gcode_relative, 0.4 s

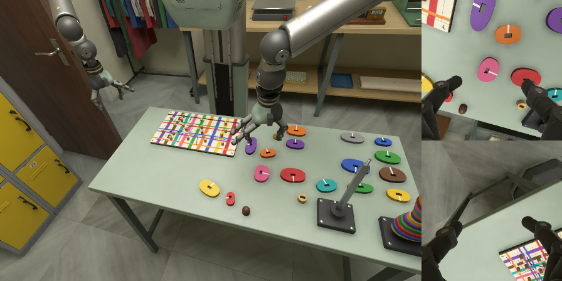R 385 -339 927, -1 0 -100, -96 29 1, 78, tips 0 -49 145, 23 102 129, 0 47 147, -23 102 129. L 384 340 927, 0 0 -100, -43 90 0, 78, tips 0 49 145, 23 -102 129, 0 -47 147, -23 -102 129. Base. Camera 926 450 1478, -61 -35 -71, -42 90 -10

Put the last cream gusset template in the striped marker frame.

M2
